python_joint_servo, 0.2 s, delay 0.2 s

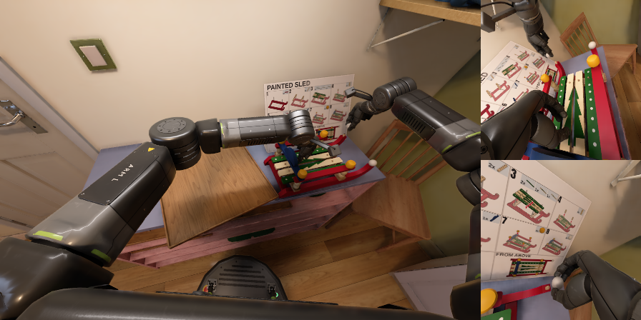R joints 82 49 -77 63 60 -61 38, 651 -433 146, -1 0 -100, 94 -34 -1, 17, tips 16 29 124, 24 62 126, 6 62 125, -10 43 56, -22 42 51. L joints 83 -7 -90 70 57 -59 42, 493 -215 112, 0 0 -100, -74 68 0, 16, tips 15 -31 124, 23 -62 125, 7 -62 125, -10 -40 66, -21 -39 60. Torso joints 295. Base. Head 3 49. Camera 91 -1 580, 63 4 -78, 5 -100 -1
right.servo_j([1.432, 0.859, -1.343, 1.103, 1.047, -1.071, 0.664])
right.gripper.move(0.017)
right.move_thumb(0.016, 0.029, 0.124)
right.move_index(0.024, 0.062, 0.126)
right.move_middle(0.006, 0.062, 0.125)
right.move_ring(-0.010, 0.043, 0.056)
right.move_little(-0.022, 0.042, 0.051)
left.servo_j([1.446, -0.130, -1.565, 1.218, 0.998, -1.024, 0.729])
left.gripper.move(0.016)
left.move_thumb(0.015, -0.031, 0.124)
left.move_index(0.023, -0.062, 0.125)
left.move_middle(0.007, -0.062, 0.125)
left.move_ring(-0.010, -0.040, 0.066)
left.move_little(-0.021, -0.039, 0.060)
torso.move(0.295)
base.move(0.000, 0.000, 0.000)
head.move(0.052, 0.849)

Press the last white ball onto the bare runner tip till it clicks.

right.servo_j([1.389, 0.853, -1.346, 1.093, 1.023, -1.025, 0.685])
right.gripper.move(0.003)
right.move_thumb(0.018, 0.042, 0.121)
right.move_index(0.023, 0.053, 0.123)
right.move_middle(0.006, 0.057, 0.123)
right.move_little(-0.021, 0.041, 0.051)
left.servo_j([1.394, -0.134, -1.589, 1.194, 0.950, -0.983, 0.735])
left.move_thumb(0.015, -0.031, 0.125)
left.move_index(0.024, -0.062, 0.125)
left.move_middle(0.006, -0.062, 0.126)
left.move_ring(-0.010, -0.040, 0.065)
left.move_little(-0.021, -0.039, 0.059)
